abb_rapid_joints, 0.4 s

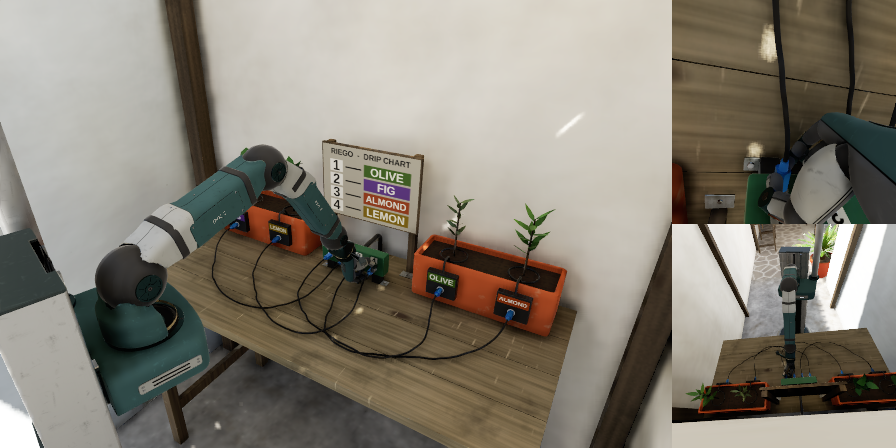R joints -10 66 80 0 -148, 759 98 55, 91 -16 -37, -29 38 -88, 2, tips 24 33 107, 18 56 109, 7 45 63. Torso joints 739. Base. Camera -103 -739 847, 58 67 -46, 75 -66 -1
MoveAbsJ [-10.5,65.8,79.6,0.3,-147.7], vmax, fine, tool0;
g_MoveTo 2.0;
Set_thumb [23.7,33.3,107.0];
Set_index [18.4,55.9,109.2];
Set_middle [6.7,44.7,63.3];
Set_torso [738.9];
Set_base [0.0,0.0,0.0];

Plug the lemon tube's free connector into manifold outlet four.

MoveAbsJ [-10.7,66.4,77.5,1.3,-147.7], vmax, fine, tool0;
g_MoveTo 0.0;
Set_thumb [20.7,55.5,92.2];
Set_index [23.8,32.3,92.0];
Set_middle [6.6,44.6,63.4];
Set_base [-0.1,0.0,0.0];
